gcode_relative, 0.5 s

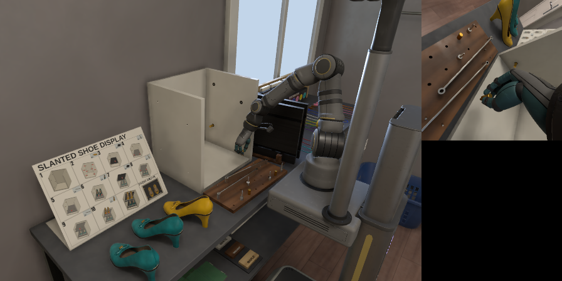R 421 -8 124, 16 -31 -94, 24 93 -27, 4, tips 14 30 104, 20 46 105, 5 47 105. Base. Camera -232 986 773, 58 -68 -45, -76 -65 2

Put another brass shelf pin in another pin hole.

G91 G1 X81.9 Y-29.7 Z70.8 A-13.5 B-11.2 C-9.6 S0.0
M100 (thumb) -0.6 1.4 -0.2
M100 (index) 0.1 -1.0 0.2
